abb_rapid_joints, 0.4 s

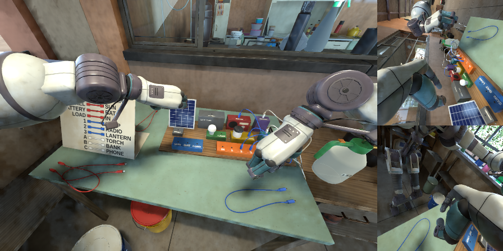R joints 108 66 -75 128 121 -76 -60, 468 -174 219, 1 0 -100, -49 87 0, 9, tips 24 37 133, 26 79 135, 9 54 93. L joints 123 68 -89 135 63 -36 -18, 645 118 307, 73 -6 -69, -4 99 -13, 11, tips 21 -36 153, 23 -81 155, 8 -54 93. Torso joints 406. Base. Camera 230 12 584, 74 10 -66, 14 -99 0
T_ROB_R: MoveAbsJ [108.4,66.0,-74.9,128.4,120.5,-76.5,-59.9], vmax, fine, tool0;
T_ROB_R: g_MoveTo 9.0;
T_ROB_R: Set_thumb [24.4,37.3,132.9];
T_ROB_R: Set_index [26.3,79.1,135.4];
T_ROB_R: Set_middle [8.6,54.3,93.2];
T_ROB_L: MoveAbsJ [123.3,67.9,-89.0,135.1,62.6,-36.0,-18.1], vmax, fine, tool0;
T_ROB_L: g_MoveTo 11.5;
T_ROB_L: Set_thumb [21.3,-35.7,153.3];
T_ROB_L: Set_index [23.1,-80.6,154.8];
T_ROB_L: Set_middle [8.1,-54.4,92.5];
Set_torso [405.6];
Set_base [0.0,0.0,0.0];

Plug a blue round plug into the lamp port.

T_ROB_R: MoveAbsJ [105.9,61.9,-77.8,128.2,119.9,-81.9,-72.5], vmax, fine, tool0;
T_ROB_R: Set_index [26.3,79.0,135.4];
T_ROB_R: Set_middle [7.8,54.3,93.0];
T_ROB_L: MoveAbsJ [123.1,67.9,-89.0,135.1,62.4,-35.9,-18.1], vmax, fine, tool0;
T_ROB_L: g_MoveTo 11.4;
T_ROB_L: Set_thumb [21.3,-35.8,153.3];
T_ROB_L: Set_index [22.5,-81.1,154.8];
T_ROB_L: Set_middle [8.0,-54.6,92.6];
Set_torso [406.7];
